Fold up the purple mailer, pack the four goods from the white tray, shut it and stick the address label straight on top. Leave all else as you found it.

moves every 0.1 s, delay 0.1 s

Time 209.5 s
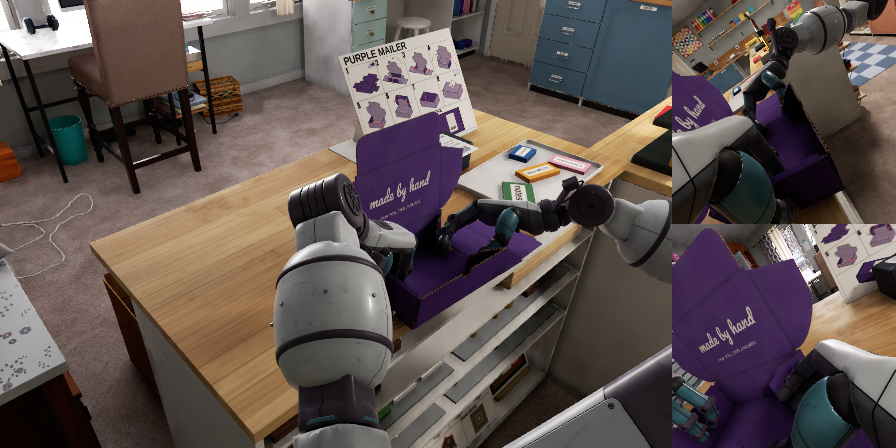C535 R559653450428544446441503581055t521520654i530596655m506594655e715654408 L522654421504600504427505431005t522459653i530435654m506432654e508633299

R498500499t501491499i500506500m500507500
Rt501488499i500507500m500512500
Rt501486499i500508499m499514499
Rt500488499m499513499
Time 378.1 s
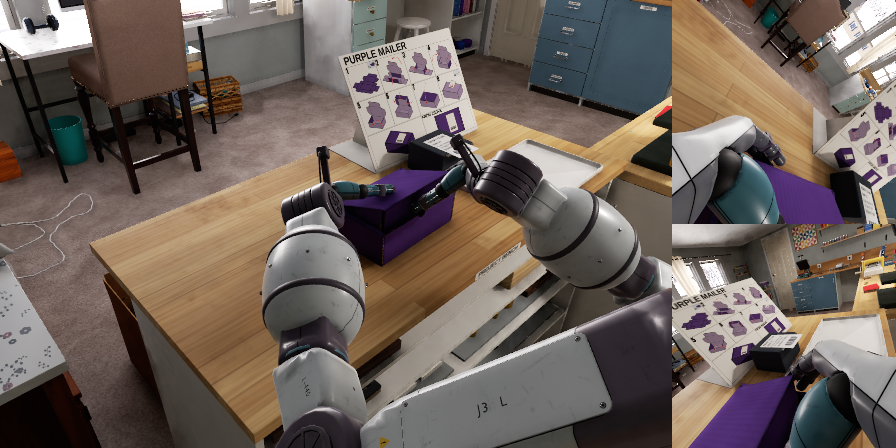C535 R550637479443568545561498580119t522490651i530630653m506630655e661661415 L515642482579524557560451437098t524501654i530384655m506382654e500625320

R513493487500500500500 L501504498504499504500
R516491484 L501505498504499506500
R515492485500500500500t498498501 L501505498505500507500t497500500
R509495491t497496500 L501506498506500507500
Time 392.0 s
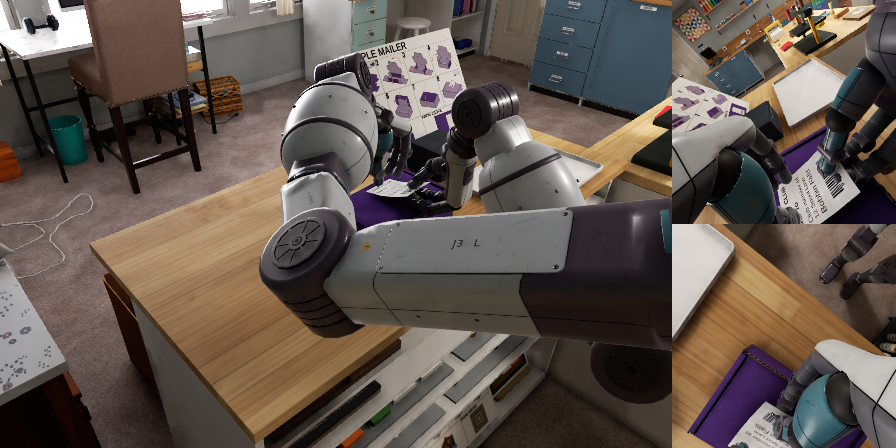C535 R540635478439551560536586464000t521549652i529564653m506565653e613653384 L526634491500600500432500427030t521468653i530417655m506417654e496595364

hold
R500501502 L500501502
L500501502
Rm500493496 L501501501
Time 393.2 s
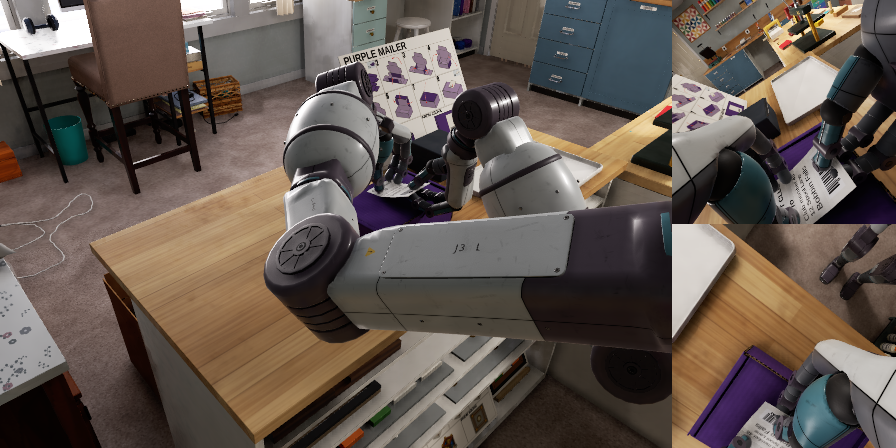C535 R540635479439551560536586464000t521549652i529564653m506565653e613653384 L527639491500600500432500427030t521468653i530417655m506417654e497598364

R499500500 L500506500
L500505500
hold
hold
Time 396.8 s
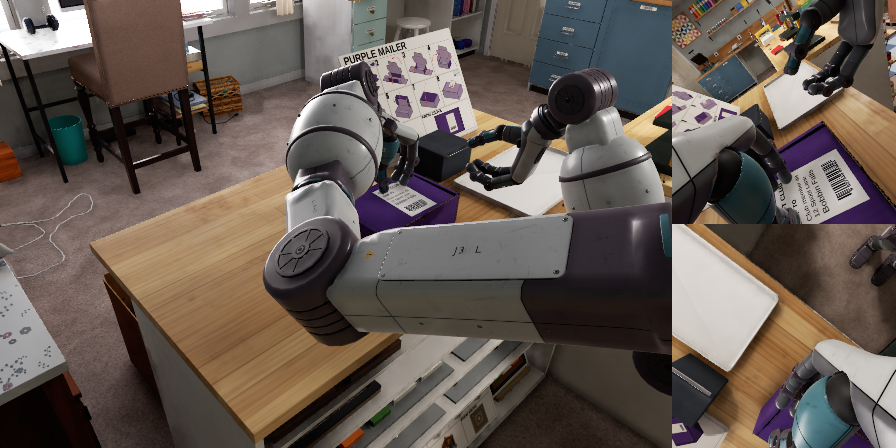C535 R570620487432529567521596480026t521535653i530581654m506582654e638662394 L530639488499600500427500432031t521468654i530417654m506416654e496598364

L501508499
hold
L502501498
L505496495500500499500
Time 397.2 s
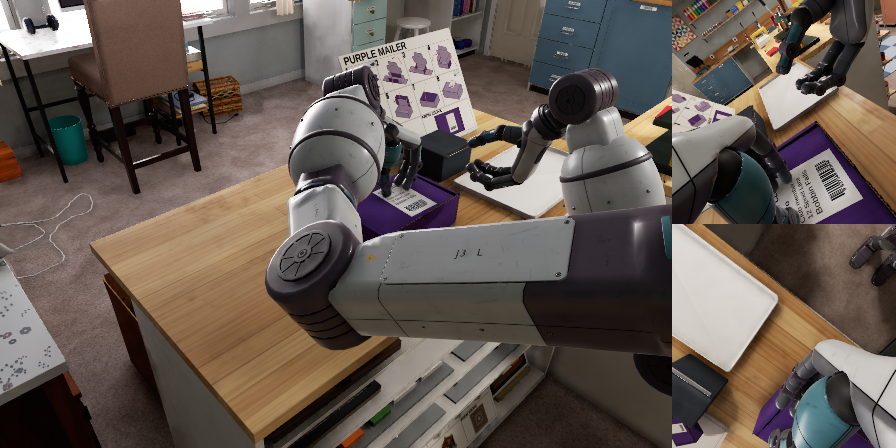C535 R571620487432529567521596480026t521535653i530581654m506582654e639662394 L531640487499600500426499433031t520468653i530417654m506416654e497599363

L509494489
L513497484e493501486
L512504484
L506509492
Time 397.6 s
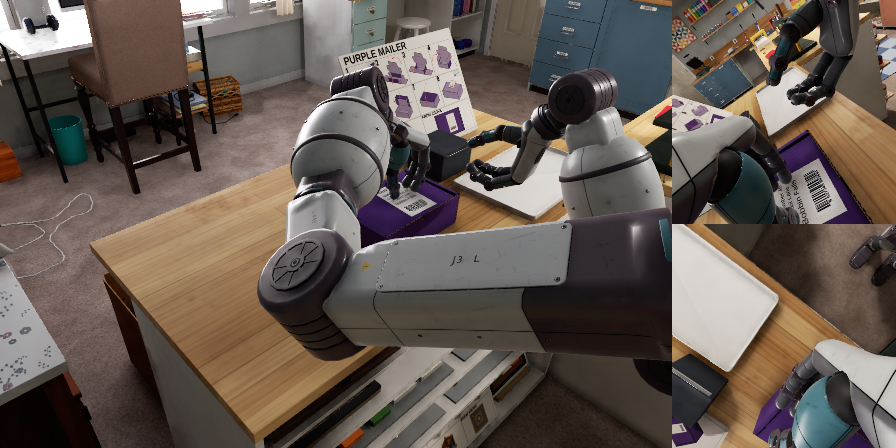C535 R571620487432529567521596480026t521535653i530581654m506582654e639662394 L536639482500600500426500433031t521468653i530417654m506416654e495600358

L501510499
hold
L502503498
L505497494
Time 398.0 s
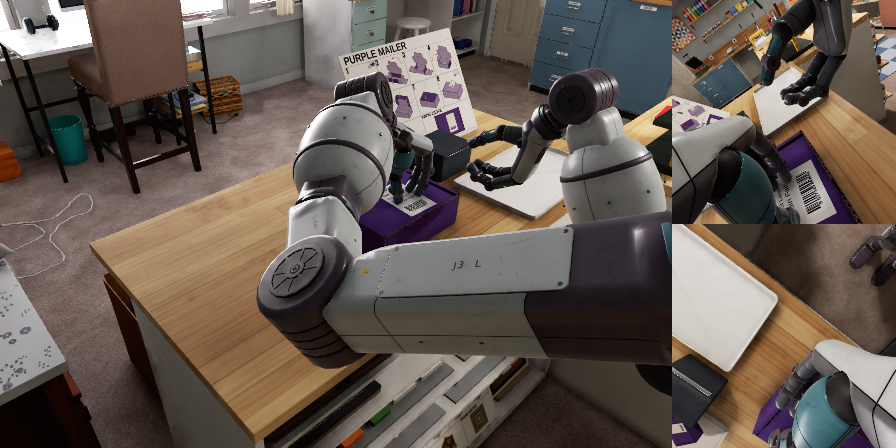C535 R571620487432529567521596480026t521535653i530581654m506582654e639662394 L537640481500600500426500433031t520468653i530417654m506416654e495600358

L509495488
L513497483
L513504484
L508510491
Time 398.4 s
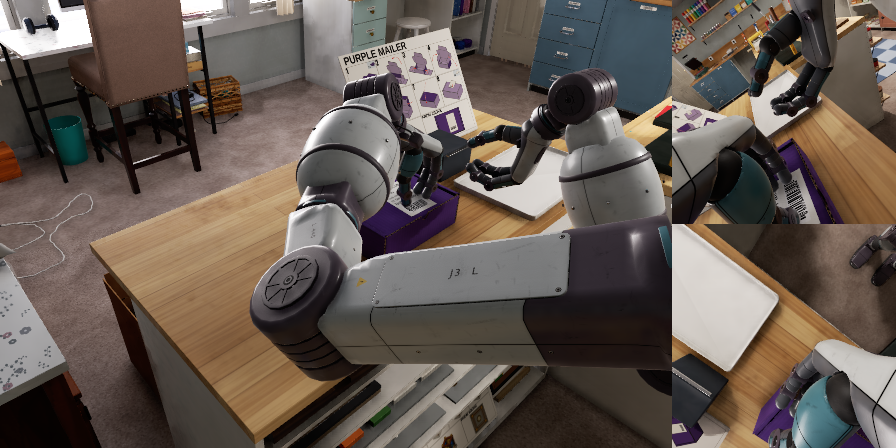C535 R571620487432529567521596480026t521535653i530581654m506582654e638662394 L542640475500600500426500433031t521468654i530417654m506416654e493602353

L501509499
L499507501
Lt501500500
hold
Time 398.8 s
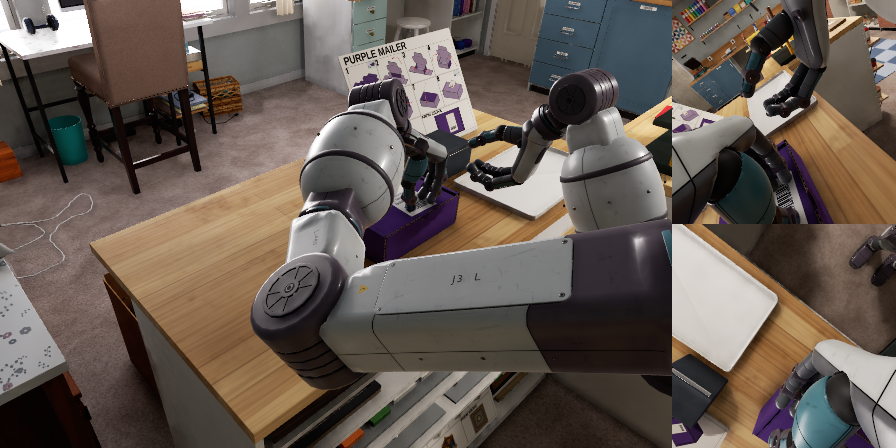C535 R571620487432529567521596480026t521535653i530581654m506582654e639662394 L542641475499600500426499433031t521468653i530417654m506416654e494603353

hold
hold
R508490509t500495500i500504500m500504500e501498515 L499493500
R516481518t500492500i500507500m500507500e502496530 L496479499t501502500i500498500m500498500
R521475522t500489500i500510500m500510500e503494538 L485469495501499500500t500506500i500494500m500495500
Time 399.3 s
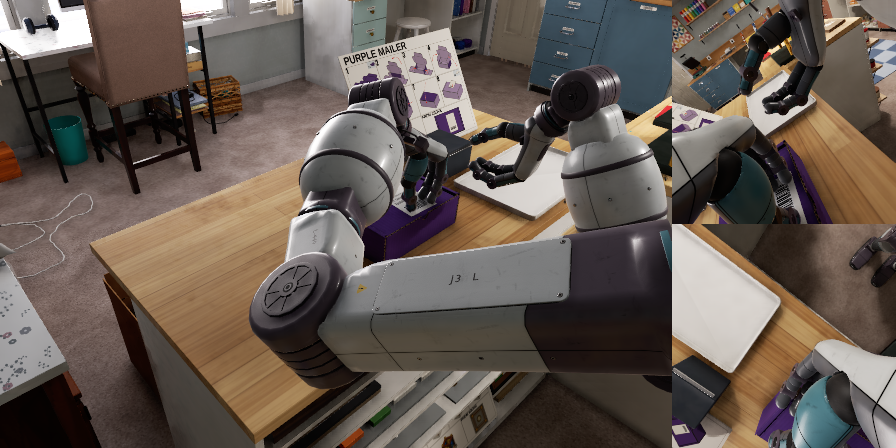C535 R573618489432529567521596480031t521533653i530584654m506584654e639662396 L542639474500600499426499433031t522468653i530417654m506416654e493602353

R520479520t500489500i500511500m500511500e505494533 L474471486t500509500i500491500m500492500
R512487512501500500500t500489500i500511500m500511500e503496520 L464474481500498499500t500510500i500490500m500490500
Rt500489500i500511500m500510500e501499507 L459474479t500511500i500490500m500489500
R499501499500500500500t500489500i500510500m500510500 L458478478499498500500t500511500i500490500m500489500
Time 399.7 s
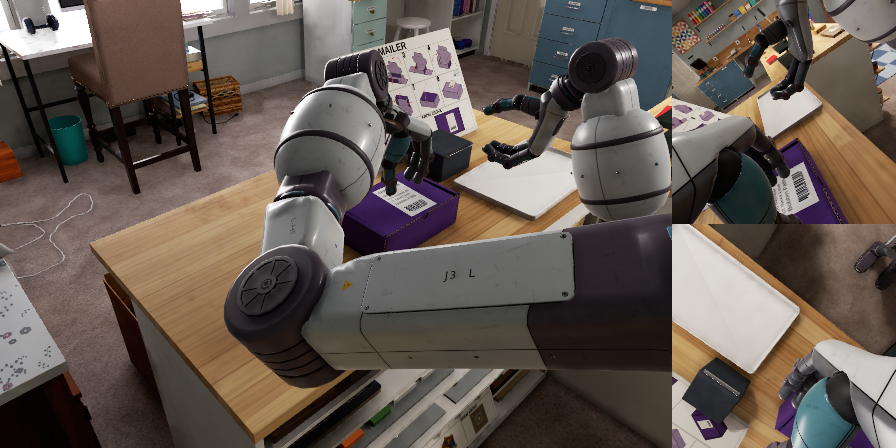C535 R579611496432528567521596480062t521517653i530599654m506599654e640660409 L528625467500600500427500431055t521479653i530404655m506404654e486595345

Rt500489500i500510500m500511500 L459477480t500511500i500489500m500489500
Rt500489500i500510500m500511500 L460476481499498500500t500511500i500489500m500490500
Rt501489500i500511500m500511500 L463479482t500511500i500489500m500490500e489485480
Rt501489500i500511500m500510500 L476487488500499500500t500511500i500490500m500489500e493489487
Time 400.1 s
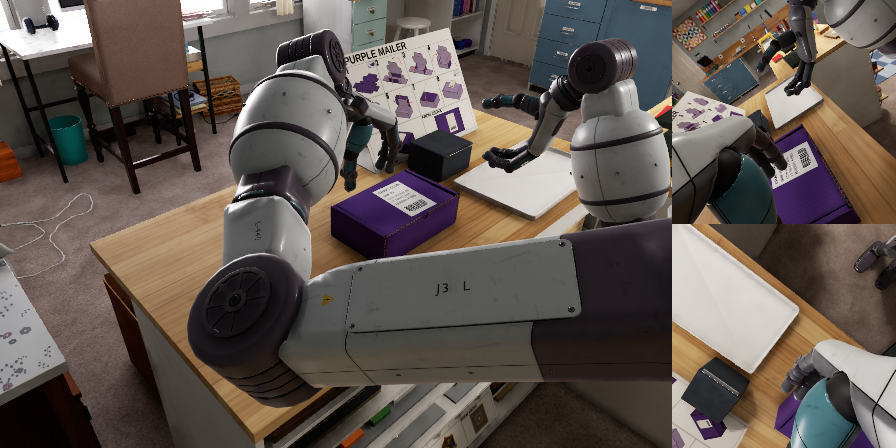C535 R579611496431528567520596480090t521503653i530613654m506614654e640660409 L510615459500600500429500429083t521494653i530390655m506390654e481589336

Rt500489500i499511500m500510500 Lt500511500i500490500m500489500
Rt500491500i499507501m500511500 L500502500t500511500i500491500m500489500
Rt500491499i500508499m500510500 Lt500510499i500490500m500490500
Ri500505499 Lt500509498m500490500
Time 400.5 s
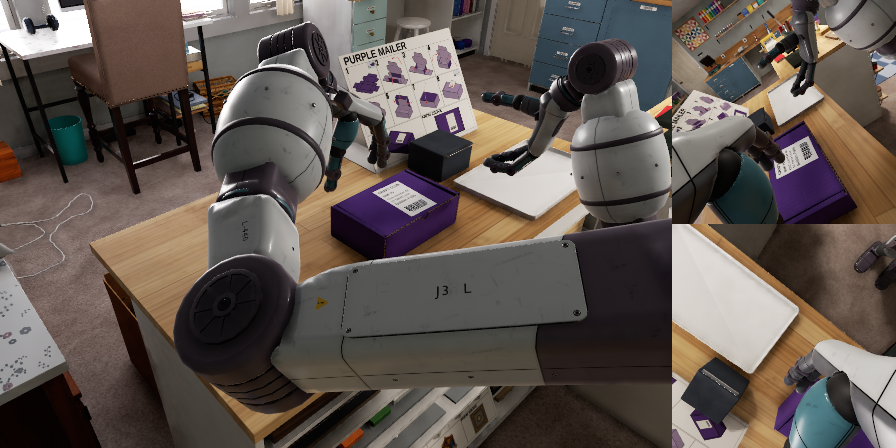C535 R579611496432528567520596480117t521489653i530627655m506627654e640660409 L508614458500600500429500429112t521508653i530376655m506376655e481588334

Li500495499
hold
Rt500499500 L500500499i500497499
hold
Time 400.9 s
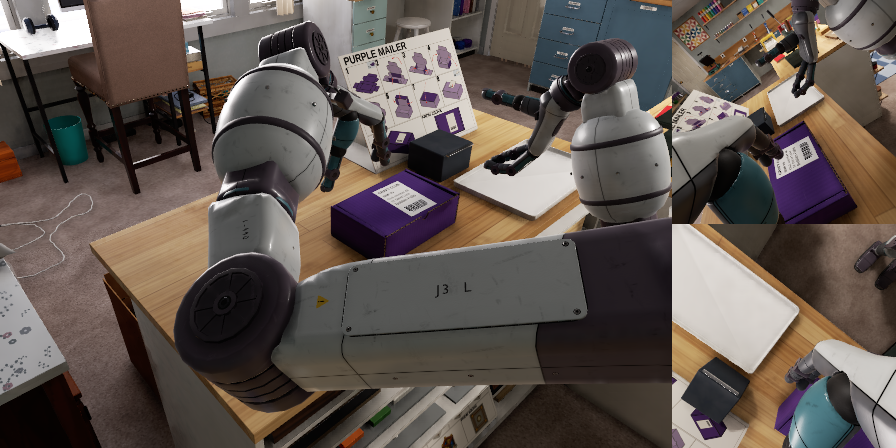C535 R579611496432528567520596480119t521486652i530629654m506630654e640660409 L508614457500600500429500429119t521514652i530371654m506370655e481588334

hold
hold
hold
hold
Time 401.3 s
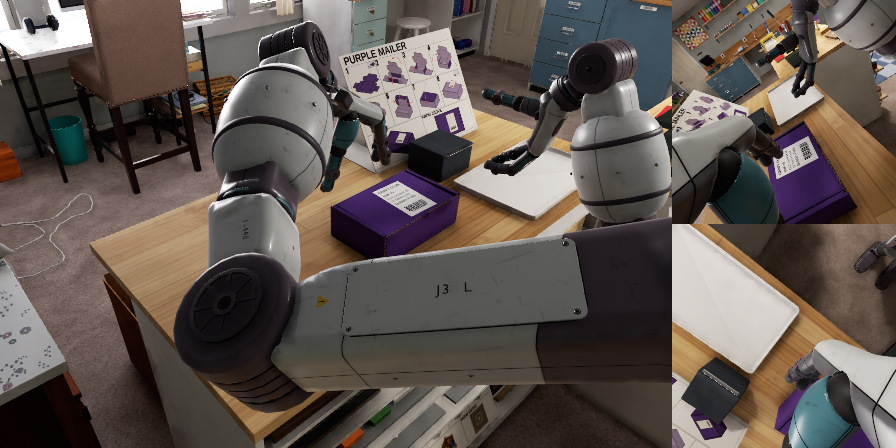C535 R579611496432528567520596480119t521486652i530629654m506630654e640660409 L508614457500600500429500429119t521514652i530370653m506370655e481588334

hold
hold
hold
hold
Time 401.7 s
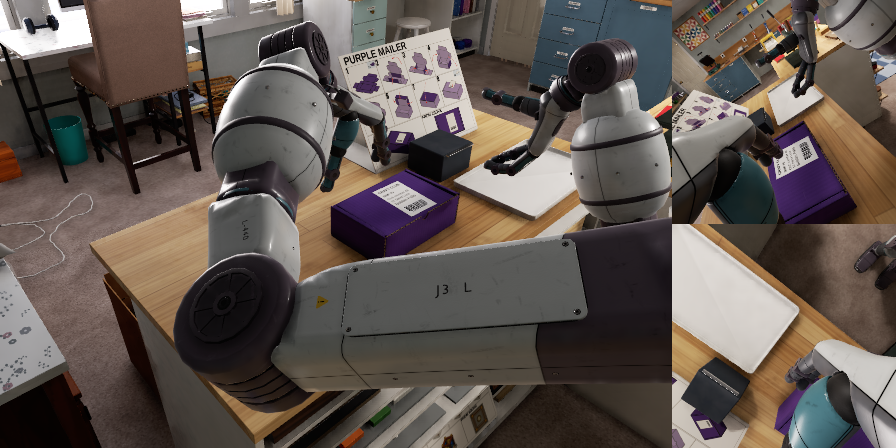C535 R579611496432528567520596480119t521486652i530629654m506630654e640660409 L508614457500600500429500429119t521514652i530370653m506370655e481588334

done
